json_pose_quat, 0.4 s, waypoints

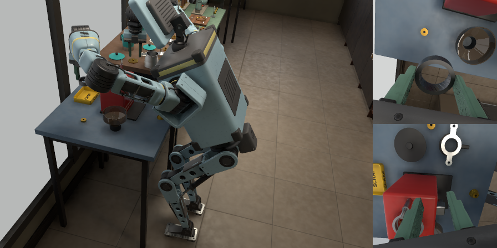R 389 -109 1044, 0 0 -100, -95 -30 0, 37. L 510 199 1036, 0 1 -100, -100 0 0, 58. Base. Camera -181 1443 1837, 14 -79 -59, -97 -23 9
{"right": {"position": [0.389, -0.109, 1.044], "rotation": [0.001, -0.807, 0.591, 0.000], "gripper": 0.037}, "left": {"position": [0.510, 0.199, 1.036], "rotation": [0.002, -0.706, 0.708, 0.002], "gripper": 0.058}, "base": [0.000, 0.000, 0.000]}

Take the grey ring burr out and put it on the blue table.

{"right": {"position": [0.443, -0.006, 1.050], "rotation": [0.003, -0.749, 0.662, 0.001]}, "left": {"position": [0.522, 0.236, 0.893], "rotation": [0.003, -0.706, 0.708, 0.002], "gripper": 0.048}}
